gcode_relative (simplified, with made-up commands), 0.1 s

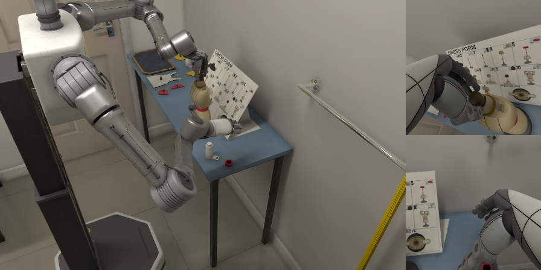R 593 -122 988, 34 56 -76, 92 -36 15, 100, tips 9 -7 134, 24 109 135, 7 109 135, -11 110 131. L 598 112 1117, 0 0 -100, -78 -63 0, 30, tips 15 -28 134, 26 -74 136, 6 -73 135, -11 -44 71. Base. Camera 45 -1137 1916, 31 70 -64, 91 -42 -1

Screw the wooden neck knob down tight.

T2 G91 G1 X0.1 Y0.5 Z0.0 A0.0 B0.0 C0.0 S28.5
T2 M100 (thumb) 0.0 -1.7 0.0
T2 M100 (index) -0.5 1.9 -0.5
